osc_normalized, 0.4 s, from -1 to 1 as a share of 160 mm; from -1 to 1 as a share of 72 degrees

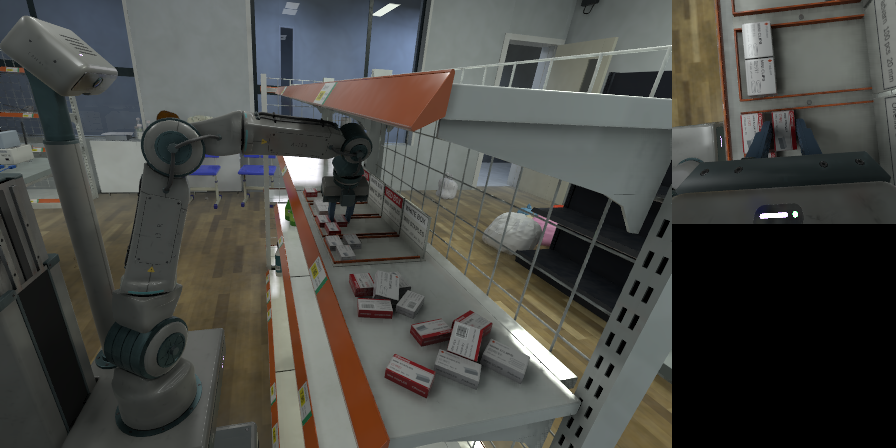R 488 214 974, 1 38 -93, 100 0 0, 35. Base. Camera 290 -560 1280, 22 90 -38, 98 -21 5

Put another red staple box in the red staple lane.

[0.002, -0.160, 0.165, -0.002, -0.091, -0.036, 0.36, 0.000, 0.000, 0.000]
